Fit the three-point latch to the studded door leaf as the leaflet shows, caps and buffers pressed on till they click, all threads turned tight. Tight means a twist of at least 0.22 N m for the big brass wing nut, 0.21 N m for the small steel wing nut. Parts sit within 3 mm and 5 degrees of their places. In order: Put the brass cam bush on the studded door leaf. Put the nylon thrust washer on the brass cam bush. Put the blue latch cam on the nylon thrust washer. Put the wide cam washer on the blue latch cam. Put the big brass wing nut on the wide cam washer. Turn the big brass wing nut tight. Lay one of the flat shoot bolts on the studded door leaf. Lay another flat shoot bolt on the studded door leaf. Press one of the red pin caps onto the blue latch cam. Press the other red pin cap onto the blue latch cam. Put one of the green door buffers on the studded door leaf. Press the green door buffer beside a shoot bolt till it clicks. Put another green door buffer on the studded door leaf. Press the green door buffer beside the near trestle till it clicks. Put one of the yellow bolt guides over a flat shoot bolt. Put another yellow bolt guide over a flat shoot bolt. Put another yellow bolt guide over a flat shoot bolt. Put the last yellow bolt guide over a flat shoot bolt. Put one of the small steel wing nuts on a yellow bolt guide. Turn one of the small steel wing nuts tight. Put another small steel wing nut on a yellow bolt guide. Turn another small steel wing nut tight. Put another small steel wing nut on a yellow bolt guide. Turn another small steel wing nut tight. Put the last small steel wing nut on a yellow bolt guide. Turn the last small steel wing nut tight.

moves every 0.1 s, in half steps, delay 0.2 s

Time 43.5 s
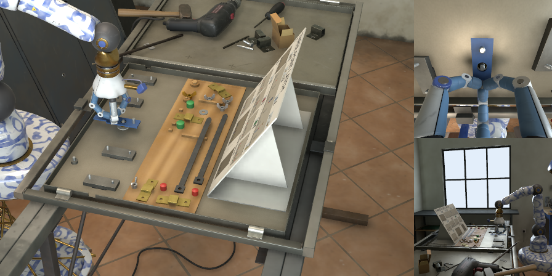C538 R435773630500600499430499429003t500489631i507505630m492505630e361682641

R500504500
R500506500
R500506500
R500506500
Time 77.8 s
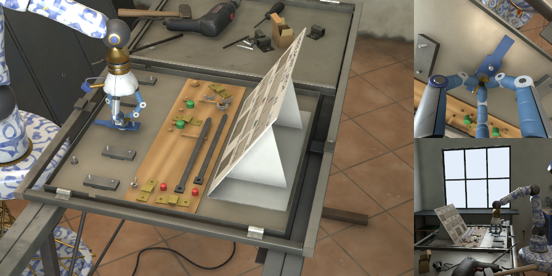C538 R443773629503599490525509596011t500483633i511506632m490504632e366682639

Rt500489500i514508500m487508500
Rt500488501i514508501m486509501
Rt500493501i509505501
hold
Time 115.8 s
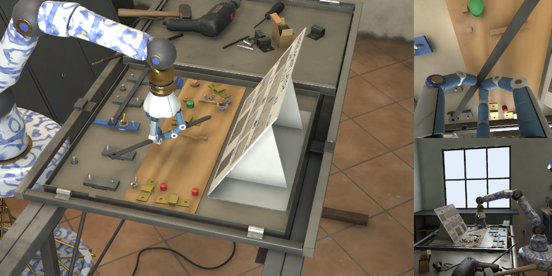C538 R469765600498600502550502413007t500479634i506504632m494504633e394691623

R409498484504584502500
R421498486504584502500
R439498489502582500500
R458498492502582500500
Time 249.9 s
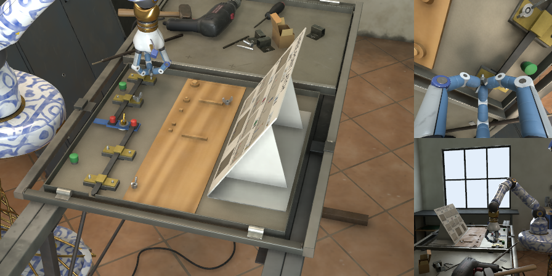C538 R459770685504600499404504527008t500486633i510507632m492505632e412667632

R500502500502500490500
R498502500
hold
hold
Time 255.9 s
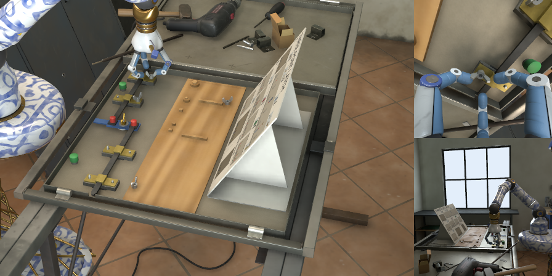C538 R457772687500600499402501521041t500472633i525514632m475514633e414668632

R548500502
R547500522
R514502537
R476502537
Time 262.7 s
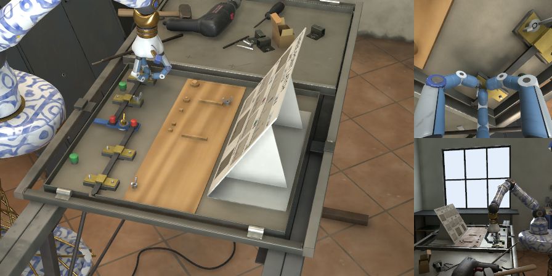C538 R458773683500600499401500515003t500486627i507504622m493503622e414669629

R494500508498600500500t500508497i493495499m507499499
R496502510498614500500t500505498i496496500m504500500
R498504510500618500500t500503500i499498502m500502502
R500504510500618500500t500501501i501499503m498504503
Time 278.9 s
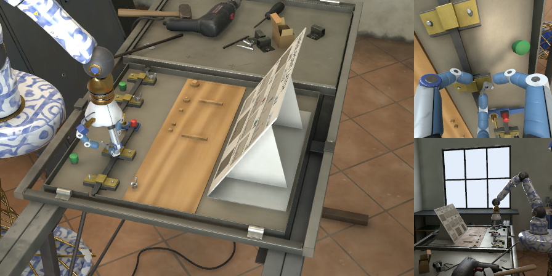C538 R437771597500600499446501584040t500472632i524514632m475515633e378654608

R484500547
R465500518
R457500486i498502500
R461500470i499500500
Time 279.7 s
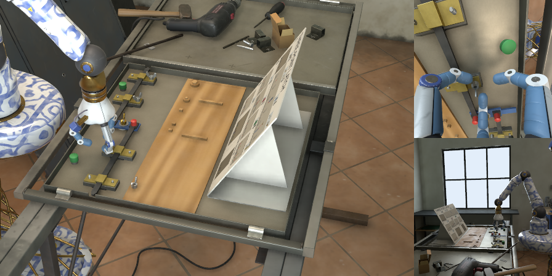C538 R431771599500600499446501584040t500472632i524514632m476514632e375652611

R516500537m499496500
R498500552m500499500
R480500537
R456500502i499503500
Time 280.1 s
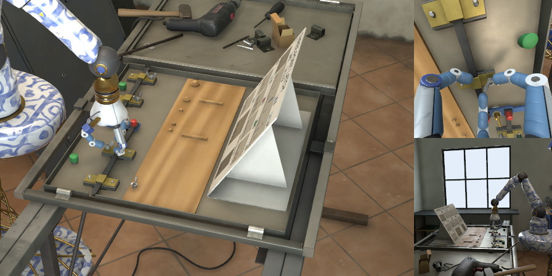C538 R438771600500600499446501584040t500472632i525513632m476514632e379654609

R457500472
R474500463i500501500
R510500465i500499500
R543500470i500499500
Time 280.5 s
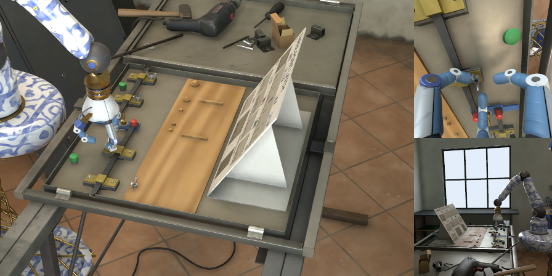C538 R432771602500600499445501584040t500471633i524514632m476514632e375652613

R548500492
R529500527
R504500548m500498500
R488500545
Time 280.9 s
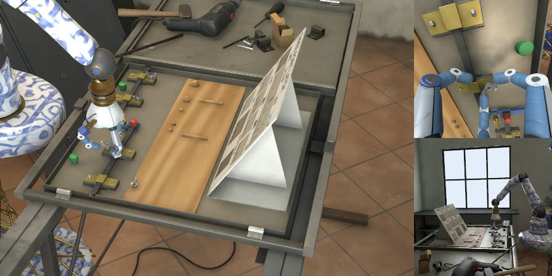C538 R438771598499600499446500584040t500472633i524514632m476515633e379655608

R469500519i498502500
R451500486i498502500
R460500466
R494500460
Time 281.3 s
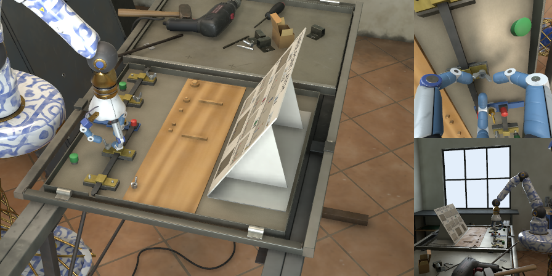C538 R435771604500600499445501584041t500470633i524514633m476514633e376652613

R531500469
R547500478
R540500506
R518500541
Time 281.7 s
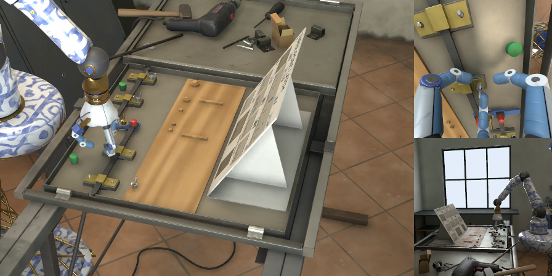C538 R434772598500600499445500584040t500472633i524514633m476516633e376653610

R494500550
R475498533i499501500
R462498504
R453500476
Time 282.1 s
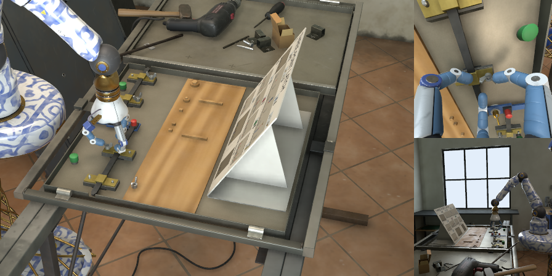C538 R438772603500600499445501584040t500472633i525513633m475514633e379654610

R472500463
R514500461
R543500474
R544502492
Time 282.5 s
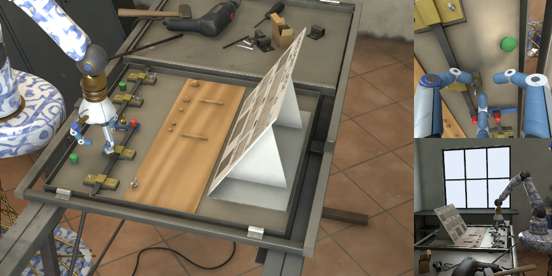C538 R431771600500600499446501584040t500472633i524514633m476514633e375652612

R527500521
R508500552
R486500547
R465500518
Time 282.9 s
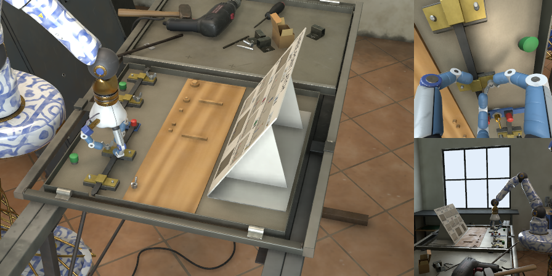C538 R439772600500600499446501584040t500472633i525513633m475514633e380654610

R457500486
R461500468
R490500462
R532498464
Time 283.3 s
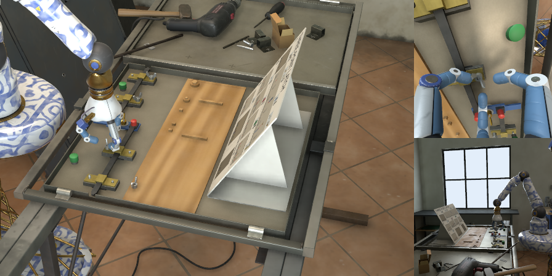C538 R433772603500600499445501584040t500471633i524514633m475514633e376652613

R549500482
R538500508
R516500535
R498500552
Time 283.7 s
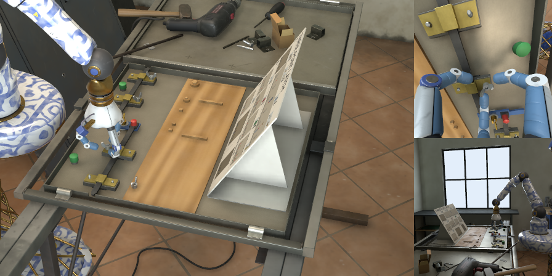C538 R437772597500600499445500584040t500472633i524514633m476515633e379655608

R478500537
R456500502
R457500474
R474500463
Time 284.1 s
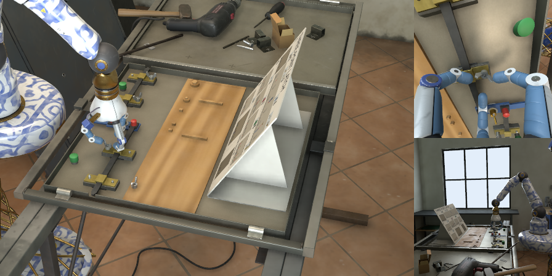C538 R437772604500600499446501584040t500472633i525514633m475514633e379653612

R510498465
R545500468
R548500492
R529500527
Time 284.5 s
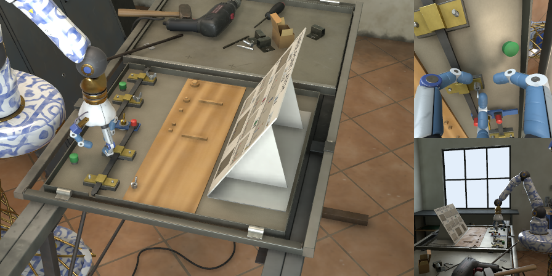C538 R432772599500600499446501584040t500472633i524514633m476515633e376653611

R504500548
R488500545
R469500519
R451500488
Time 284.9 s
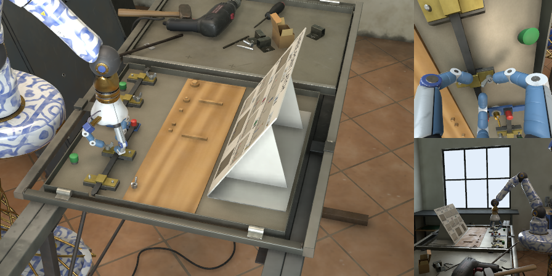C538 R438772602500600499445501584040t500472633i525512633m475514633e380654610

R460500466
R494500460
R531500469
R547500480
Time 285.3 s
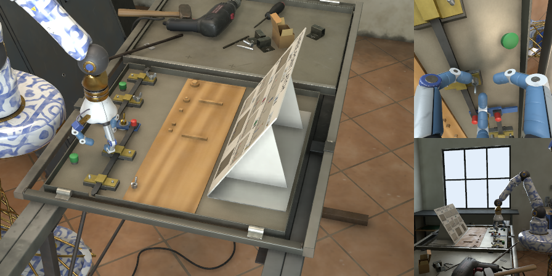C538 R431772601500600499445501584040t500471633i524514633m476514633e375652613

R538500504
R520500541
R494500552
R475500533
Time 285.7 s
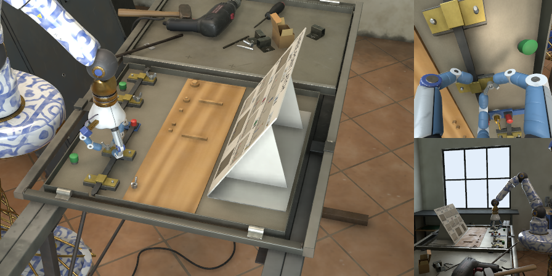C538 R439772599500600499446500584040t500472633i524514633m476514633e380655609

R462500502
R453498476
R457500474
R477500485
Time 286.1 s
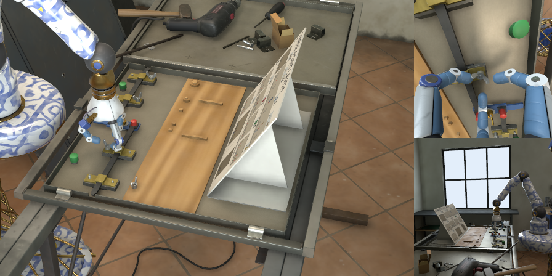C538 R434772603500600499445501584041t500470633i524514633m475514633e376652613

hold
hold
Rt500501500m501500500
R506500500500502500500t500506500i494497500m506497500
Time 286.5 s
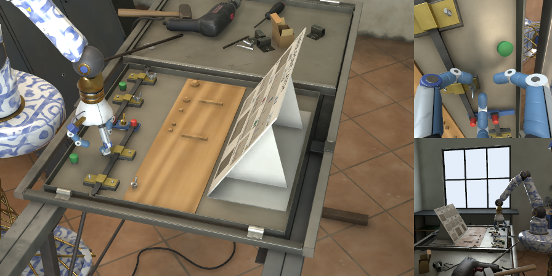C538 R429772600500600499446501584040t500472633i524514633m476514633e374651613

R512500499t500511500i491494500m510495500
R516500499500488500500t500504498i493496497m507496497
R514498499500474500500t500509494i486492490m514492490
R514498503500474500500t500514489i481489483m518489483
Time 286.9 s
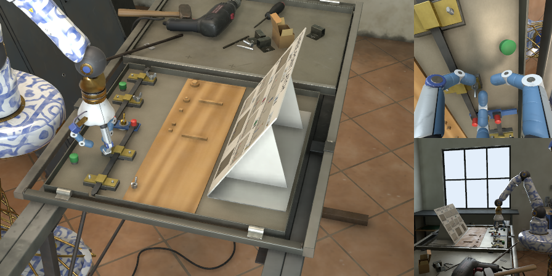C538 R431772600500600499444501583024t500479633i517510632m483510632e375652612

R512498503t500517488i483490485m517490485
R510498508500512498500t500520487i487493492m513491492
R507498512500538498500t500518489i490498498m510492496
R505498516500572500500t500513491i498503505m504493500
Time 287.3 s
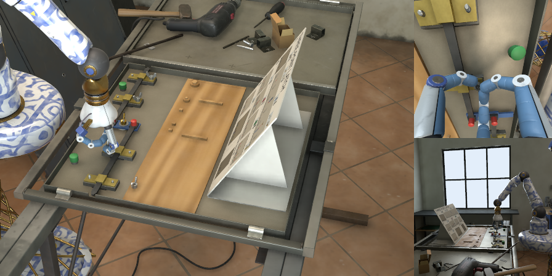C538 R432773599500600499438500579003t500483632i503497619m496506622e376653610

R505500518500598500500t500509493i505507509m499495501
R509500518498612500500t500506495i508509509m495497502
R513500515498616500500t500504496i509510508m493498503
R517500511500618500500t500503497i508509506m491498504
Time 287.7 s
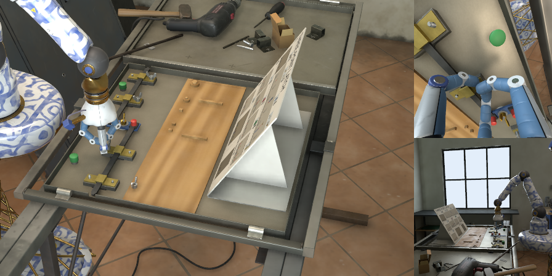C538 R432772601500600500486500599003t500483633i502497622m498508626e377652613

R518500507500618500500t500502498i505507504m490499505
R518500501500618500500t500502498i503504502
R518502497500612500500t500502498i503502502m490500505
R516502493500590500500i503502501m490500505e512504503
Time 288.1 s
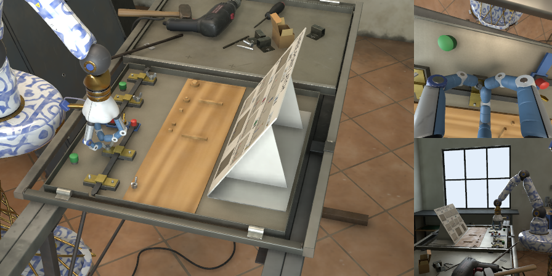C538 R433772603500600499565501576011t500481633i511506630m496508626e380651619

R514502491500568500500i502501501e510504500
R510502490500556500500t500503499m489500506e508502500
R508502490500550500500m490500505
R508502490500550500500t500504498i499500500m491499505
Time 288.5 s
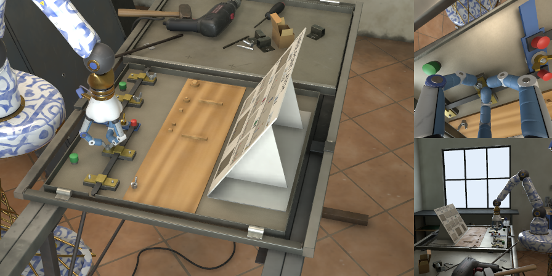C538 R435772604500600499596500526015t500479634i514508631m496509626e382651621

R505502488500550500500
R505504488502550500500t500505497i498499499m492498504
R503504488502550500500t500506497
R503504488500550500500
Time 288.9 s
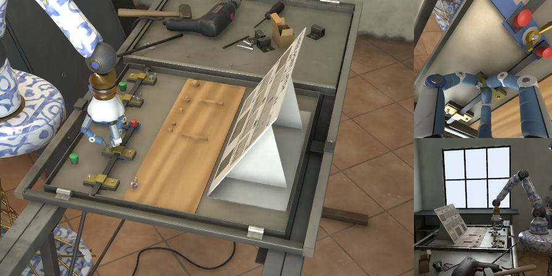C538 R436772603500600498599500487016t500478634i513508631m496510626e384651623

R501502488500550500500m491497505
R501504488502550500500
R499504488502550500500t500507497i498499500m492496506
R498504490502550500500i499499500m491498506
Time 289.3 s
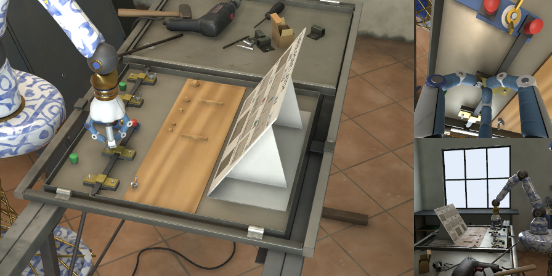C538 R438772602500600498589499454012t500482633i512507631m497509625e385651624

R496504492500550500500m490499507
R496504494500548500500t500500501i500501500
R494504492500548500500t500498501i502503501m488504509
R494504492502550500500i502503502m485505511
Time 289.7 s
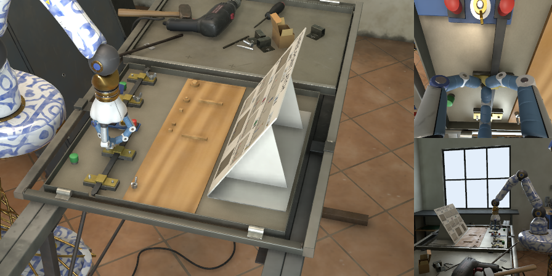C538 R438772602500600498568499427008t500485631i513506631m498507624e386652625

R492504492502542500500m482505512
R492504492m479506514
R492504494500508500500m476506514
Rm473507515
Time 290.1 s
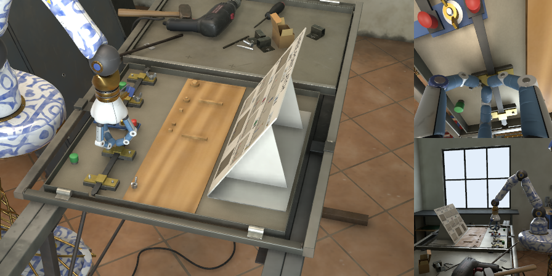C538 R438772601500600499547499412011t500484632i515509633m499508624e387652626

Rm470508515
R498500498500500500500m467508516
R498500498m465508516
Rm463508514
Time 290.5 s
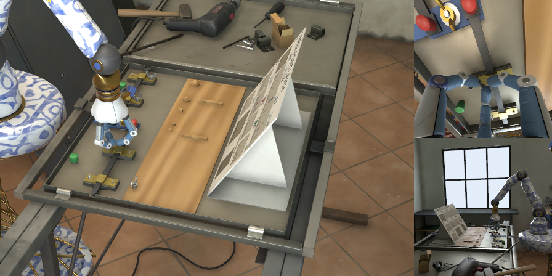C538 R439771602500600498546498411012t500484632i515509633m497508626e387652626

Rm463507513
Rm462507512
Rm461507512
Rm460507512
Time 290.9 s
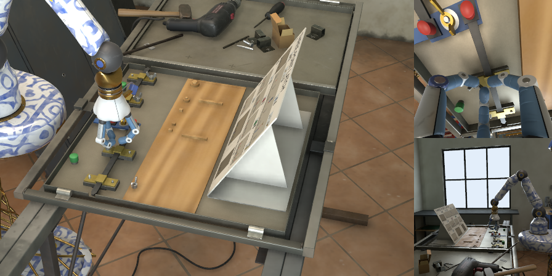C538 R440770602500600498546498411014t500483632i515509633m491507630e387651627

Rm460508512
Rm459508512
R475512487502520500500m458508511
R465520480502548500500m457508511
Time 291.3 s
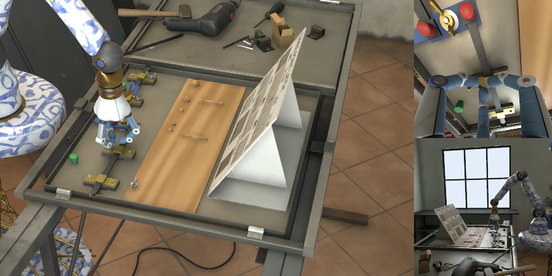C538 R440770602500600498547498412015t500483632i515509633m490507630e387651627

R463522478504578500500m456508511
R467518481506602502500
R475518489506616502500m455510513
R478518493504620502500
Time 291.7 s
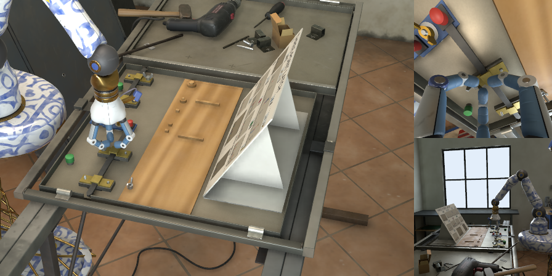C538 R438771599500600499499499400014t500483632i515509633m490505628e387651627

R474516499502620500500
R470516503502618500500
R470516507500608500500m455512514
R478518511500594500500
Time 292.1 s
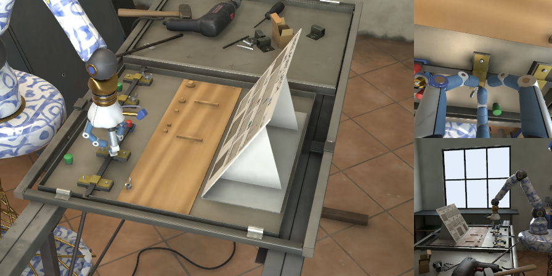C538 R436771596499600501425500434014t500483632i515509633m489503627e389652630

R494508504498576500500m504501500
R496500500498560500500m530495494
R496498500498550500500m532494492
R498500502500548500500m521496494
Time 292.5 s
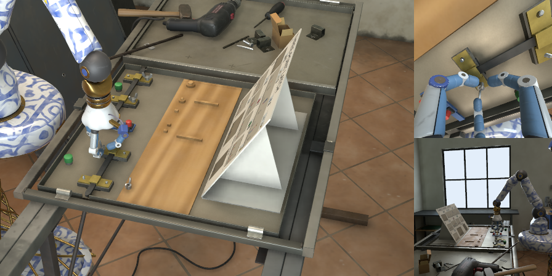C538 R433773598499600501402499481036t500483632i515509633m458514641e390652632

R498500500500548500500m514496494
R498498498500548500500m514494493
R500498498500534500500t500499501m513493492
R502498496500516500500m514491491
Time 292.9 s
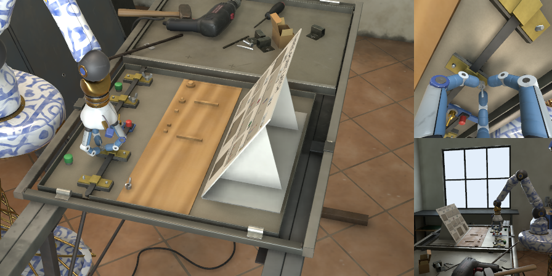C538 R432773599499600501401499515024t500484632i515509633m477514637e390652634

Rm513489490
Rm514488490
Rm514487489
R500496492500502500500m515486488
R496492490500506500500m516485487
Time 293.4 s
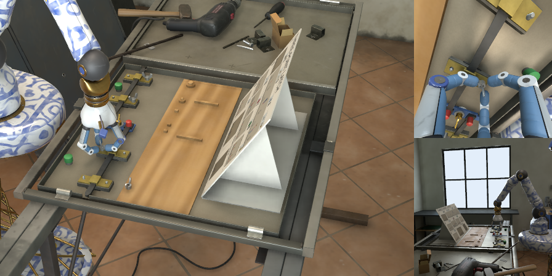C538 R432773599499600501404499527023t500483632i515509633m480515636e390652635

R497488488500476500500m516485486
R501484488500434498500m516485485
R505478488500434498500t500503499m517486485
R507470488500464498500t500504498m517486485
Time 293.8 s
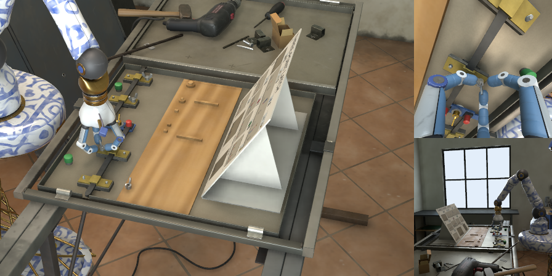C538 R431772599499600500401499516023t500480634i515509633m480512635e389651635

R504480498500458500500m500500502
R504490500500424500500t500500499m491507510
R508498498500400500500t500499500m489509510
R508500498500392500500m492506506
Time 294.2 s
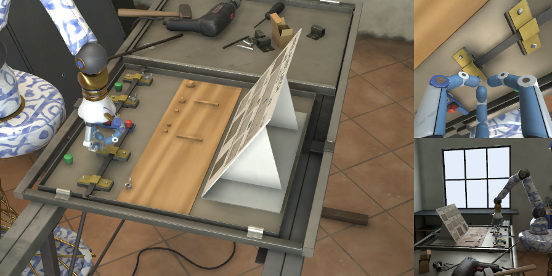C538 R432768598501600500402500478009t500484632i515509633m495500624e385650634

R506500502500392500500
R506500504500390500500
R506500506500390500500
R504500506500392500500
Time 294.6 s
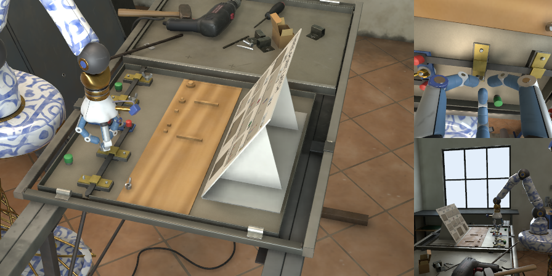C538 R434768598500600500454500411017t500483632i515509633m486508632e385650631

R504500506500392500500
R502500506500392500500
R500500506500392500500
R498500508500390500500
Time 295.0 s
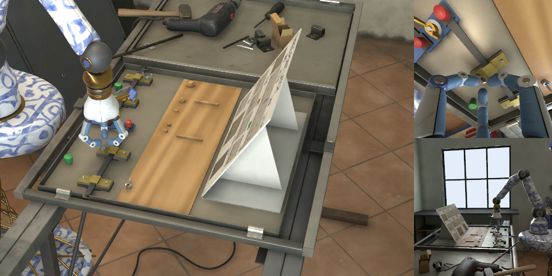C538 R434768599500600500530500405018t500483632i515509633m486508632e384650629

R498500508500390500500
R498500506500392500500
R496500506500392500500
R494500506500392500500
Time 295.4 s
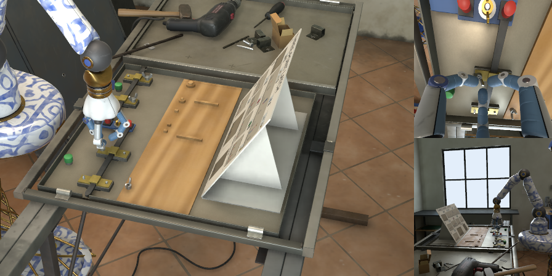C538 R434768600500600500584500446018t500483632i515509633m486508632e382650628

R496508504500422500500
R498516500500464500500
R500522500
R500520500
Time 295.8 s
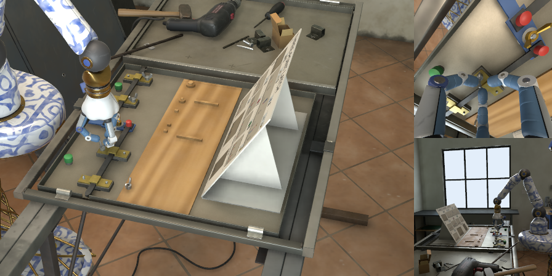C538 R433769601500600500600500506018t500483632i515509633m486508632e381649626

R498514500500516500500m499500501
R500506498500534500500
R502502498500546500500
R502502498500548500500m497498501
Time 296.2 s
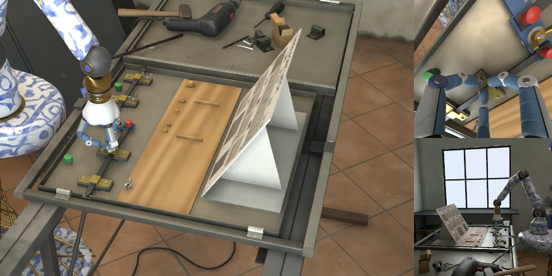C538 R433772601500600500600500501018t500483633i515509633m487510632e383651625

R502502500500550500500t500502500
R504502500500550500500m496497502
R504502502500550500500t500504499m497496501
R506502502500550500500m498495500
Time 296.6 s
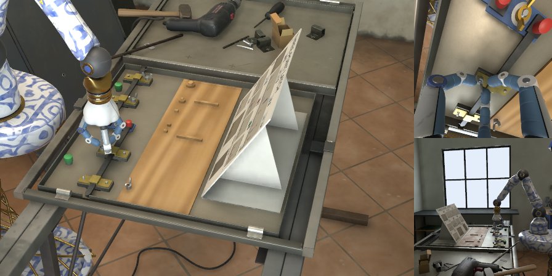C538 R433772600500600500594500467021t500480633i515509633m486512633e384651626

R508502502500550498500t500505499
R512502503500550498500m501499499
R514502503500550498500t500506498m502501499
R516502503500550500500
